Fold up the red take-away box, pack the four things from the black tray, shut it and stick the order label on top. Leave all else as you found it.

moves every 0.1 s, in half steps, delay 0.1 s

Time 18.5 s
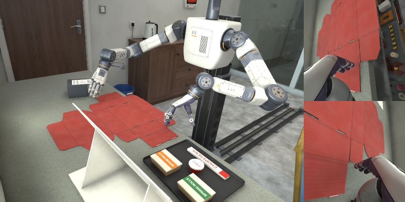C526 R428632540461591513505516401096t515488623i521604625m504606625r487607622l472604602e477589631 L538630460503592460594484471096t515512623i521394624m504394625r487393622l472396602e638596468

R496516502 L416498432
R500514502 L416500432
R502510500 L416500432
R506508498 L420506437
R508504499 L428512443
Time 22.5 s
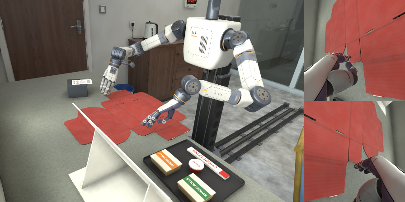C526 R442630551462591512505516401096t515488623i521604625m504606625r487607622l472604602e480590646 L523630448503592460594484471040t528417588i525374614m504350605r483355597l464384593e622597467

Rt520512501i501508497m500516496r498516493l497506496 Li501494495l499496495
Rt520521502i502507497m500517495r497516493l495504497 Lt499500499i501494495l499496495
Rt517538502i503507497m501517494r497516492l495504497 Lt500501500i501494495l499496495
Rt510539498i502507497m501516492r497515490l496504497 Lt500501501i500494495
Rt506541491i501508496m500516491r498515490 Lt499502502i500494495
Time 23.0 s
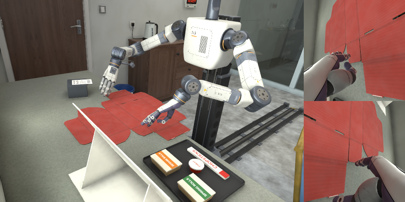C526 R442630551462591512505516401089t536515626i523613621m504625620r485625614l467607601e480590646 L523630448503592460594484471044t525417587i526369610m504347602r483355598l463379588e622597467

Rt504540485i501507496m500514491r499514489l499505496 Lt499502503i500494495l498496495
Rt501536480i501507496m500510494r499510491l499505496 Lt499503504i501495495
Rt498532478m500507496r499507493 Lt499504505i501495495l499498497
Rt497523480i500507496m500505497l498505496 Lt499505506i501495494
Rt498514483i500506496m500505497l498504496 Lt499505506l501501501
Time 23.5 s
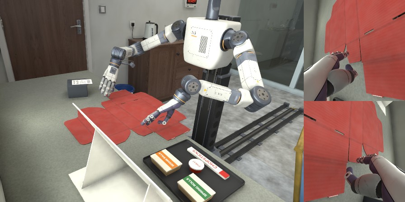C526 R442630551462591512505516401046t542573602i525622616m504644609r482643599l466613596e480590646 L523630448503592460594484471051t524421593i526363604m504347602r483355598l461375583e622597467

Rt506508484i500506495m500505496r500501499l498504496 Lt499504505i500495494l501502502
Rt508505486i501506495m500505496l498505496 Lt499503505
Rt508504489i501506495m500505496 Lt499502504
R508502499498502500500t507505490l499504495 L500500498t500502503i501495494
R545512487488512495500t506505491i501506495m500502498l499505494e511512511 L495502490506502502500t499501503i501495494
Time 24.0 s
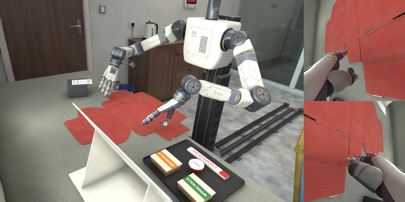C526 R442630551462591512505516401040t549585580i525628612m504653603r482645598l463618591e480590646 L523630448503592460594484471058t522426601i526359600m504347602r483355598l462377585e622597467

R584522475478522493500t504504491i501506495l498505494 L491502481512502503500t500501503i501495494
R606528467473526490500 L488504475516502503500t500500502
R611528461470528492500t501501497i500506495 L488502473518502503500t500500502i500500499
R609526459471528490500t501501498i500506495 L488502473516504503500t500500502
R609524457471528490500t501501498i500506494 L488502475516504503500i500502502
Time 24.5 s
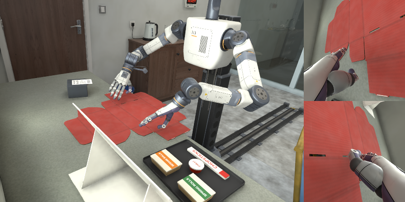C526 R463636543468595501487497401039t554590569i526634608m504654602r482645598l461623585e486598648 L521631444501595470594489468061t522427604i527355595m504347602r483355598l462377585e620596467

R609524457471528490500i501505494 L488504475516504503500t499500502
R609524455470526492500i501505494 L488502475516502503500
R607524453472526492500i501505494 L488504475516502503500
R605522451473528490500i501505494 L487504477516502503500
R604520449473528490500i500505494 L487504477516504503500
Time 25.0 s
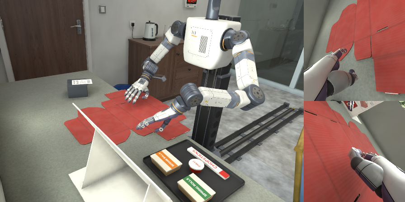C526 R490641532475595484464476410040t555591568i526638603m504654602r482645598l461623585e504616644 L517632438498599483593496465061t521427607i527356596m504347602r483355598l462377585e615595466

R602522448472526492500i500505494 L488504475516504503500t500500499
R591536452474524494500i500505494e614548467 L488504475516504503500t500499499
R575552461480520495500i501505494 L487504477516502503500t501499499
R542558477488510497500t499500500i501505494 L487504477516502503500t501499499
R515554489494504502500i501505494 L487504479516504503500t500499499
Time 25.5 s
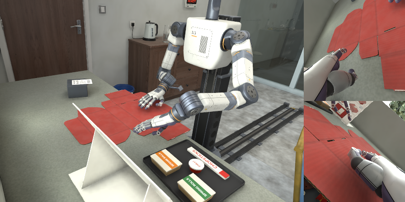C526 R512650520476592470445462426042t555591568i526642599m504654602r482645598l461623585e531630635 L514633433495600497592504462060t522426606i527356596m504347602r483355598l462377585e607593466

R494540496489502513500 L489510489510504503500
R488528493480500525500t499500500i500501498 L488516499506504504500
R486524493476500531500t499498499m500498502 L492520503502504504500
R485524491476500533500t505496500i500498502m499497504r500499501 L492520503502506504500
R483522491476500535500t510493499m499496504r500498502e534504502 L492522501502506504500
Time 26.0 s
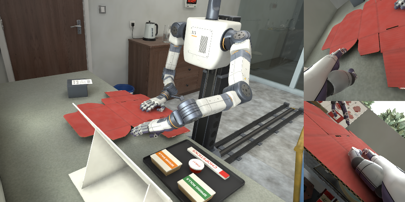C526 R510657518462582458452443433044t553590567i527645595m505654601r482646597l461623585e541632638 L512636432492600504591509459059t522426605i527356596m504347602r483355598l462377585e600592467

R483522489478500535500t510493500m498495506r500497503e502500496 L490520503502506504500
R481524489478500533500t509492500i500498502m498495505e469498488 L492522503502504504500
R483520489478500531500t499498501m498494505r500498503 L485520509502504504500
R486516493487500519500 L466516534502506504500
L444510561502506506500
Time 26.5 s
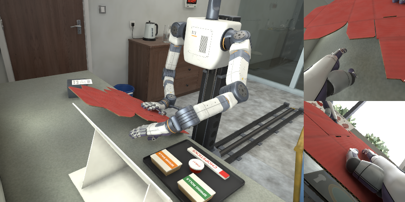C526 R506659514443559443470420448049t561584566i527644596m503653602r482645598l461623585e540632636 L509641434488599506588513455059t522426605i527356596m504347602r483355598l462377585e597593468

R492510499502500502500 L431506580504508506500
R492510501 L431506582504508504500
L431506580502506504500
R494506504506502496500 L437506572502506504500
R501490510515502487500 L459504547t499503502
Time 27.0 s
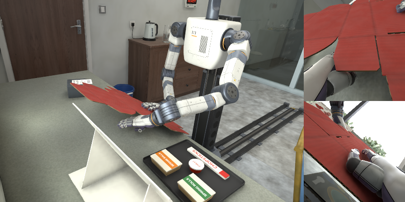C526 R506659514442557442472419449048t560585566i527643596m502652602r482645598l461623585e539631636 L493642452484598509585518450059t522425605i527356596m504347602r483355598l462377585e589597474

R505472512526504476500e535502518 Lt498509507
R498458506530504472500t499502499i499500500m503499502r501501499l499499500e514502505 L498500502t499504503
R490456495530502470500t499502499m504497504r500503496e485500485 Lt500500501
R492474493528500470500m505496505r500502497e469500478 Lt501497498
R500492498526500470500m503496505r500500499e467498478 L500502500500500502500t501499499
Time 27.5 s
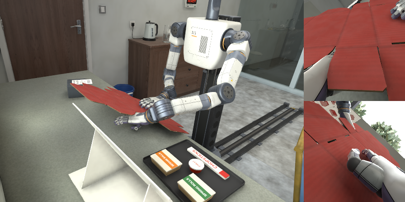C526 R506652516454577456457437435046t559586566i526643597m506651604r483645597l461622585e542632637 L489642456484598510584519449063t521430609i527356596m504347602r483355598l462377585e586598476

R506506504526500470500i501500500m501497505r500499501 L498502500505504508500t499508505
R504510504528500470500m499497504l500500501 L498500502511508517500t499511507
R504518502528500468500m497496505 L496500502515512521500t500506503
R502526502528500468500m495493508 L494502504515512523500t501496497
R502542504524500471500i500499502m494493508r500497504 L492502503515512523500t501496498
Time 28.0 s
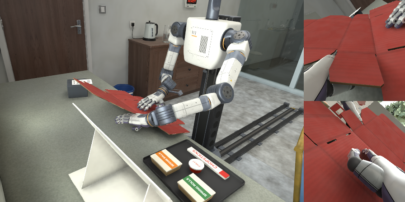C526 R509652517473592470446460426049t558586566i527644595m505657598r482647595l460623585e536631632 L489643457475595518579531446070t520436612i527357597m504347602r483355598l462377585e585598477

R502554504520500477500i501497505m494494507r501493508 L492494505515512521500t501493495
R502550506r502490512 L495472512515518519500t501496498i499500500
Ri503491511m497492509r504488513 L502454524511524515500t500502502
Ri505489513m500490512r506488513l500498502 L518456531502528504500t498509506
Ri506490511m501488514r507488513l500497504 L534470534493530491500t498511507i501500500
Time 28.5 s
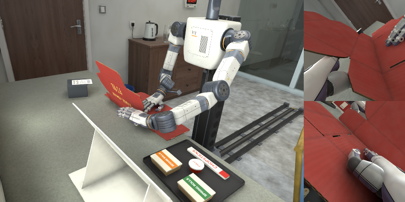C526 R509654517480594473444467424051t558586566i526647592m503658596r481648593l460624584e534631630 L488637462464587533563549440065t522431610i526357597m504347602r483355598l462377585e580595478

R502536506i507492508m502487514r507488513l500496504 L544484535483528483500t501500500e537510484
Ri507495506m502487514r507488513 L542494531479524481500t501493496i502500500
Ri505492508m501487514r505487513l499497503 L529500520485514487500t501493495i502500500
Ri503491510m499487514 L511504509t500496496
Ri499496505m498487514r503488513l497498502 L500504500498502498500t500501499i503501501
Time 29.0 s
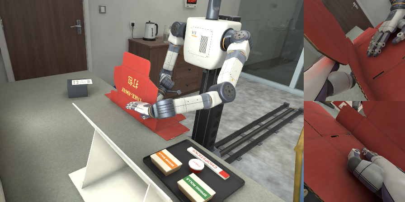C526 R508654517479594473443466425049t558587566i530645594m506656598r484647595l461622586e534631630 L497633469480594528556535424065t521432610i526356596m504347602r483355598l462377585e586597476

Ri497502498m497487514r502487513l497499501 L498504498t499506502
Ri495505493m497487513r501487513l497501499 Lt498510505i504502502
Ri494505493m497487514r501489512l499501498 Lt498511506
Ri494504493m498487514r502488512l501501499
Ri499501497m500487514r503488513l502503495
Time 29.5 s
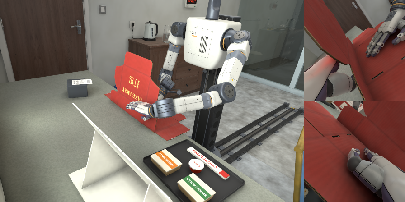C526 R509654517479594473444466425052t558587566i524649590m503658597r481648594l458623585e534631630 L498633469480594528555534424074t519441614i527356596m504347602r483355598l462377585e586597476

Ri503498503m501487514r504489512l504504495 L500504498496500498500
Ri504498503m502487514r505488513l504504495 L502506502486504493500t513481490i499500500l498500500
Ri506499501m503487514r506488513l502504495 L506506506479506487500t512476487i498501501
Ri508499500r506488513l499500499 L507504510473506482500t509474484i497501501
Ri509501498m502487514r505488513l498498503 L511502515471506480500t506484489i499500501
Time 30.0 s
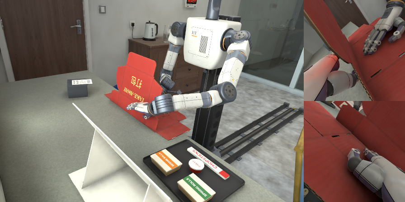C526 R509654517479594473444466425051t558586566i527647592m506657597r483648594l462627580e534631630 L499634469486597519556524420060t528427608i526357597m504347602r483355598l460377585e587596475

Ri507503495m499487514r503487513l498498503 L515502521471504480500t505500500
Ri504504494m497487514r501487513l498500500 L513504519479502485500t503509506i502500500
Ri497501498m495487514r499487513l499500500 Lt502507504i501500499
Ri494497505m493487514r497487513 L504508500496500498500t502507503i501498497
Ri494497505m493487514r497487513l500499501 Lt503508504i501495494
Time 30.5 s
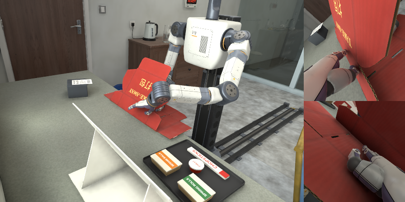C526 R509655517479594473444466425051t558587566i532649590m505657597r482648594l460625583e535631631 L502634472498600503556504417054t529422603i526358600m504347602r483355598l460377585e588596474

Ri496499502m493487514r498488513 Lt503509505
Ri496501499m496487514r500489512l500499501 Lt503510507i501497496
R496502498500500500500i496502497m498487514r503489512l500499501 L496504498t503510507i500500499
R496502498i496502497m501487514r506488513 Lt503510507i500501502
Ri500499500m504486513r508487512 Lt503510507i500502503
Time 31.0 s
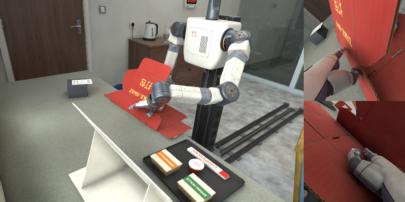C526 R510653517476592470446462425049t558587566i525648591m501652603r480643600l460623584e535631631 L502634472498600503556503417064t530430607i527355594m504347602r483355598l460377585e589596474

Ri502498503m506490509r510493506 Lt503511506
Ri503495506m506494506r509497502 Lt503511506
Ri502496505m504499502r506503497 Lt503511506i500500499
R500520500509500493500m501500500r501506494 Lt503510505i500499498
R502534502515500489500m497502498r495506494 Lt502507504i500498497
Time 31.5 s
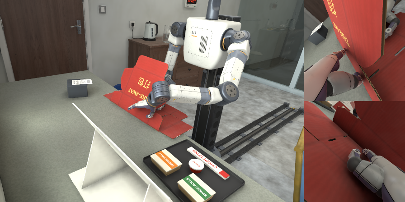C526 R509653517477593470445463425046t558586566i527644596m508652604r489643600l460623585e535631631 L502634472498600503556503417073t530440612i527357598m504347602r483355598l460377585e589596474

R502546506519500485500m493502498r489505494 Lt502503502i500495494
R501544508519500485500i500498503m490498503r487502497 L504508498498500498500t502497500
Ri501492509m490491510r487496503l501498502 L508512501494500496500i501495494
R496536506t498502502i503490512m490489514r490495505l501495506 L517518509489498491500i501497496
Rt497503502i506488514m492487515r497494507l503492508 L523520518483494487500t503500500i500501500
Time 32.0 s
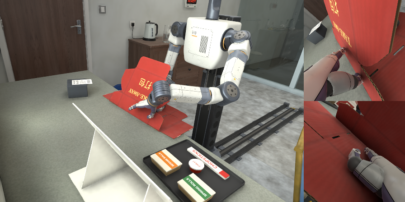C526 R510655517480594473445467423052t558587566i525648590m503660594r475650590l459625582e534631631 L503634472499600500556501417074t528439613i527353592m504347602r483355598l460377585e589596474

Rt496504502i508488514m494487515r505490512l504491510 L519518515487494489500i500503504
Rt495504501i510487514m497487515r514489513 L508510503496496496500i500504505
Rt496504500i510487513m500487514r514489513l504495507 L492504473510492505500
Ri508487513m502487514r514489512l502495506 L480498443519486513500
Rt499501500i504487512m502487513r513489511l500496504 L483504421521476517500t503503502
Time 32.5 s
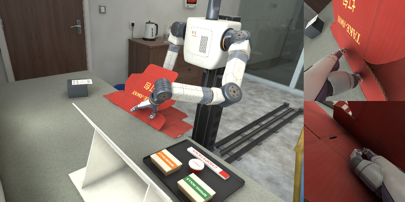C526 R509654517479594472445465424043t552592568i531645595m504656599r482646596l463622587e534631631 L505635471502600497561496421071t530438612i527356596m504347602r483355598l460377585e592597473

Ri500488513m500487514r512488512l496500500 L497520418519470517500
Ri496488512m498487513r507487512l492502495 L523534423513464513500
Ri492488512m497486514r501487512l490502495 L543534429509460509500t500499500
Ri489490510m495487513r497489512l492502495 L560526440504458504500
Ri488489510m495486513r494487512l501501499 L569520456500460500500
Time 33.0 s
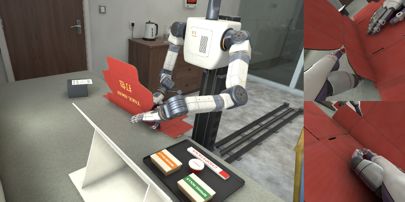C526 R510654517479593471445464425042t552593568i528644596m504655600r486645597l455623583e535631631 L509639454490599508580513441073t531439614i527356597m504347602r483355598l460377585e599599472

Ri489489510r493487512l505500502 L574514477496460496500
Ri493488511m501487513r495490510l506499503 L572508497496464494500
R497546510i497488512m506488513r498489511 L561496524498482498500i500501501
Ri502489511m512488512r502489511l502499501 L545488549502502502500
Ri506489511m513488512r506489511 L530490566504516506500i500501501
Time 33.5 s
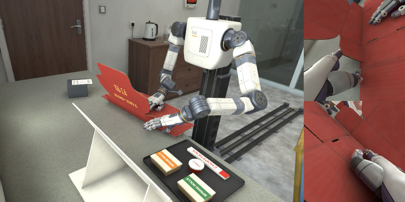C526 R510654516478593472446464423042t552593568i522644595m500655599r478646596l459623585e534631631 L525640452489599503593511464069t529436612i527357597m504347602r483355598l460377585e623604472

Ri510488512m513487513r508490511 L515496573504524506500
Ri510489511m513488512r508489511 L500502566504526504500i502500499
Rr505489511 L486508565504528502500i508497495
Ri505489511m508487512r501491510 L470514564502532500500i513492490
Ri500488512m504486513r497491509 L454522567498538496500i513488488m505498498
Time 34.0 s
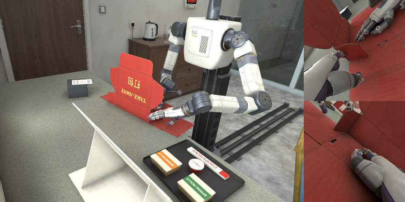C526 R509654517478593471444464425042t552593568i531645595m509655599r485646596l460623585e535631632 L528638466485599508586517451067t531438613i514364602m499349604r483355598l460377585e630606475

Ri497488512m498487514r497491509 L433524550493544488500i513489489m511497498
Ri495488511m494488512r498493507 L420524527487544481500i513489489m514499499
Ri497488512m494489512r503492508 L435520516487534483500i513491490m514499499
Ri502487512m497487513r510491509 Li513494492m514502501
Ri509489511m501487513r514490511 Li505494493m514502502
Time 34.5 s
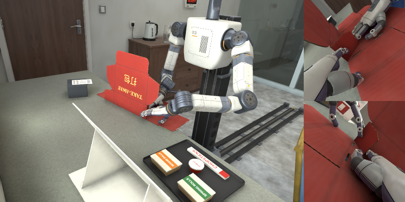C526 R509654517478593471443464426042t552593568i521644595m501655599r476646595l460623585e536632632 L517641471492599508572511431069t532438613i533361600m502346601r483355598l460377585e612605474

Ri511489512m505487514r514490511 Li496494494m513503502
Ri511490511m509486514r513491509 Li488496498
Ri511490510m511486513r512490510 L494508502i488497499m514499497
Ri511489511m511486513r508490510 L499504482i488498500m513499496
Ri511489510m511486513r502490511 L510498463i488497499m514497495
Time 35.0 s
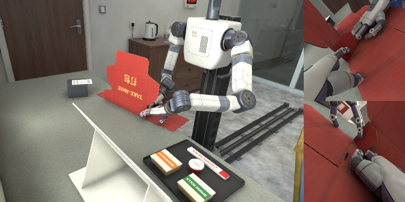C526 R509654518478593471443464427042t552593568i525645596m505655600r488646596l460623585e536632632 L517641472493599507571510430068t531438613i537361600m502347602r483355598l460377585e610605474

Ri510489510m508488512r495489512 L524492443i488497498
R506518496i508490509m504489511r489487513 L542486433i488495496m511500500
R502474494i505489510m500490511r488490511e462494465 L561484430i491495493m504504505
R498456494i500489511m496491511r488492508e450490463 L558484446498500498500i499498497m494505507
R496470498i492494506m492494507r488497501e462492473 Li502499498m492503504
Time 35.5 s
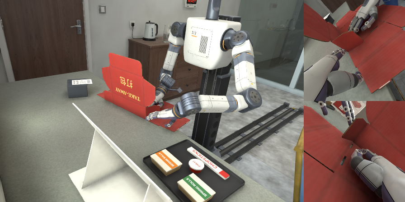C526 R510650517481595475443469424035t552593568i534637602m509649606r481640603l460623585e534631630 L526638458495600505570508429072t531438613i523357597m513345600r483355598l460377585e615601470

Ri490504497m490501499r497505494e479494485 L508496497i504497495m493501501
Ri495508492m497505494r505506494 L500500502500500500500i504496495
Ri499508492m502507492r508506494 Lm498499499
Rm504505494r506506494
R500494500i501502498m503503497 L504496502500498500500i500499498
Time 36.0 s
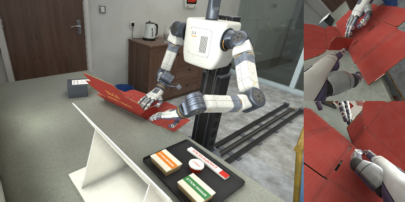C526 R509648517484597479443474422039t552593568i526642598m502652604r481640603l460623585e529630626 L529637456495600505570507429072t531438613i527355595m504347602r483355598l460377585e618600469

R496474500500502500500i501501499r501505494 L515486513498492498500
R491456509500500498500m501500500r500503496e468492496 L527474522498484498500i500499499
R482454537509488493500e439480520 L532470526498480496500i501498497
R470464566517474487500r500503496 L532470528498478496500
R461468582521466485500 L530470530498478496500i500499499
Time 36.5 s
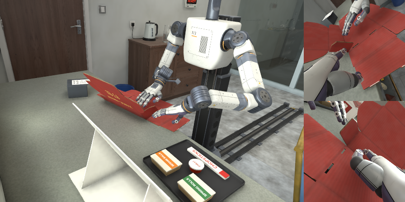C526 R507640521488598482446478419040t552593568i527643597m504653602r482645598l460623585e524629627 L534632460497600503578505437072t531438613i527355596m504347602r483355598l460377585e625600469

R461470584523466483500 L530470532498478496500i500498497
R461468580523466483500 L530468532498478496500i500498497
R461470576523466483500 L530470532498478496500i500499498
R457470573521466483500 L530470532498478496500i500498497
R455470573521466485500 L528468534498478496500
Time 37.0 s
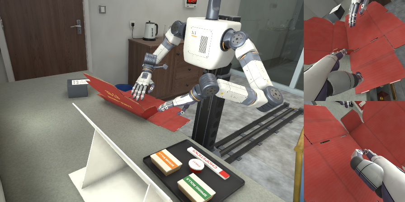C526 R498633541503600499470500405040t552593568i527643597m504653602r482646597l460623585e504618640 L541624468500600501588501453072t531438613i527357597m504347602r483355598l460377585e637597469

R451470575523466485500 L526466538498478496500
R449474577523464489500 L519466541496482494500
R441482582520464497500 L507466545496488494500
R436492588516464507500 L491468548497496492500
R432502592513468517500 L473472544497506492500
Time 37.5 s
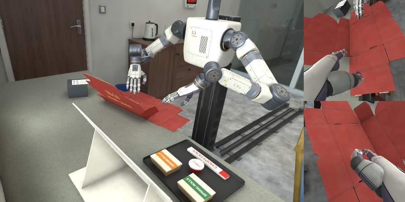C526 R486627561507598519500519402040t552593568i527643597m504653602r482646596l460623585e491603650 L546616477504600498594496466072t531438613i527356597m504347602r483355598l460377585e643594468

R434510592508470525500 L459478539497514492500
R434514592506470530500 L454484535497518492500
R436514590504470532500 L454486535497520492500
R436512590504470530500 L454484535497520492500
R438512588504470530500 L454484537497520492500
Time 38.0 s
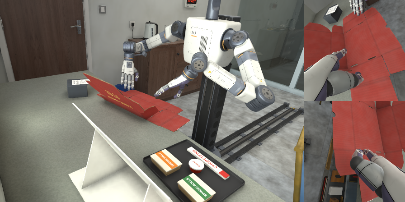C526 R469629583480595523520527406040t552593568i527643597m504653602r482646596l460623585e491589670 L536611487510599494589488455072t531438613i527356597m504347602r483355598l460377585e626596466

R438510588504470530500e521414576 L452484537496518494500
R447510577502472528500e520414563 L456486531496516494500
R467506546 L475492518498510496500
R487502517 L491498507
R500500500500500502500
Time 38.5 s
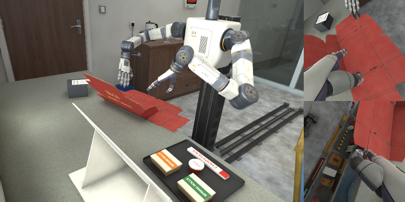C526 R456631600457589518532534412040t552593568i527643597m504653602r482646596l460623585e495570686 L527608494515598490582482445072t531438613i527356597m504347602r483355598l460377585e608595466

hold
L500500500
hold
R502516496
R507540492
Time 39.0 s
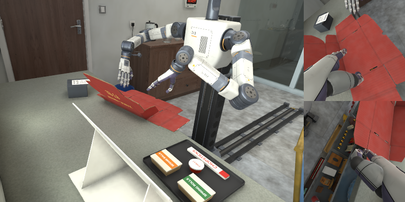C526 R456631600457588518532534412040t552593568i527643597m504653602r482646596l460623585e495570686 L527608494515598490582483445072t531438613i527356597m504347602r483355598l460377585e608595467

R515544487
R523528485500502500500
R533510486500504500500
R541504491500508500500
R547502493500510500500
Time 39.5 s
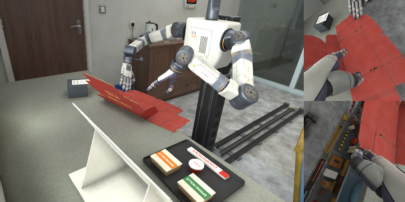C526 R461638597457588519530534411040t552593568i527643597m504653602r482646596l460623585e497576684 L527608493515598490582483445072t531438613i527356597m504347602r483355598l460377585e608595467

R544500495500512500500i500501499
R544500495500512500500
R544500495500512498500
R545500493500512498500
R543500493500512500500r500501499
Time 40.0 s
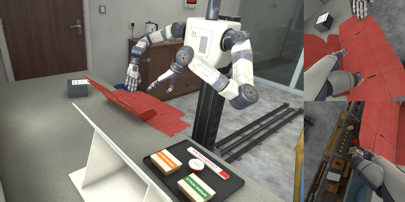C526 R472638596459588523521534408040t552593568i527644597m504653602r482646596l460623585e498578685 L527608493515598490582483445072t531438613i527356597m504347602r483355598l460377585e608595467

R543500491500510500500
R543500491500510500500
R531500492500508500500i500500501
R516500497r500499500
R509498517
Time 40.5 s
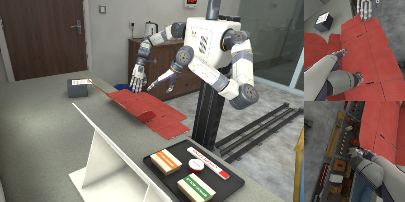C526 R481638594461588527513534407040t552593568i527644597m504653602r482647595l460623585e500583684 L527608493515598490582483445072t531438613i527356597m504347602r483355598l460377585e608595467

R512494539r500498502
R512494539i500500499
R509496521i500501499
Ri500500499
hold
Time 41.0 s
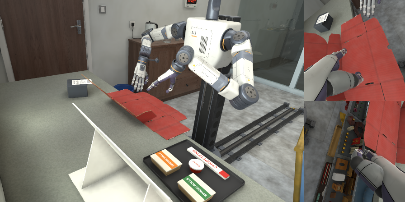C526 R483637600461588527513534407041t552593568i527644596m504653602r482645597l460623585e500572689 L527608494514598490582483445072t531438613i527356596m504347602r483355598l460377585e608595467

hold
R502490500495494488500 L473522484500516500500
R506482498489488477500 L448546471498532500500
R515486491484484473500 L428570473496538496500
R527500482480486473500 L426580491492532493500
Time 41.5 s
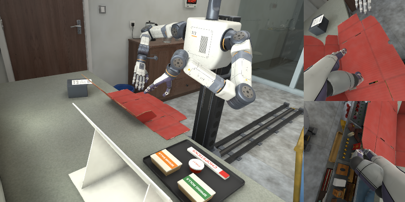C526 R484635599468592521521529407040t552593568i527643597m504653602r482645597l460623585e498566690 L521614490514598488574482435072t531438613i527356596m504347602r483355598l460377585e604595467

R546514473476488474500 L431586514489524491500
R558524466473488476500e516534507 L444584524487516489500
R569530460471488476500e526562506 L471576512489510491500
R571534458471488476500 L499570492492504495500
R571534456473488476500 L518566473
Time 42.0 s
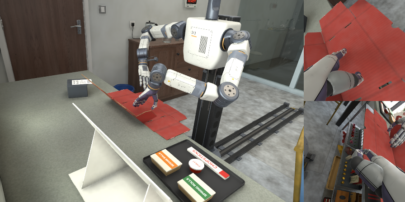C526 R498640591488599498535503406040t552593568i527643597m504653602r482645597l460623585e500566691 L508633491519596477560470426072t531438613i527356596m504347602r483355598l460377585e590597474

R573534455473488478500 L524562471498500500500
R573534453471490478500 L519548479m499504505
R573536451471490476500 Li501497495m498509512r500502502
R571536449473488476500 Li502496493m498511514r500505505
R569530448475488478500 Lm498512515r500505506
